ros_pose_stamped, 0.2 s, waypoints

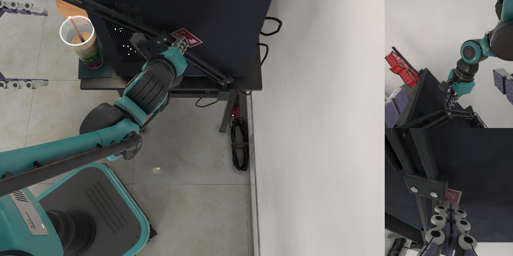R 670 54 1028, 68 46 -57, 73 -42 53, 0. L 400 103 1222, 77 -63 -7, -60 -68 -41, 116. Camera 409 -318 1764, 19 23 -95, 78 -62 0
right_pose: {position: {x: 0.6703, y: 0.0536, z: 1.0276}, orientation: {x: 0.703, y: 0.539, z: 0.463, w: 0.025}}
right_gripper: {position: 0.0000}
left_pose: {position: {x: 0.3995, y: 0.1033, z: 1.2215}, orientation: {x: 0.621, y: -0.387, z: 0.675, w: 0.088}}
left_gripper: {position: 0.1160}

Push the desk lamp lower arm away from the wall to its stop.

right_pose: {position: {x: 0.6350, y: 0.0178, z: 1.0733}, orientation: {x: 0.707, y: 0.537, z: 0.461, w: 0.015}}
right_gripper: {position: 0.0003}
left_pose: {position: {x: 0.3983, y: 0.1026, z: 1.2220}, orientation: {x: 0.621, y: -0.388, z: 0.676, w: 0.088}}
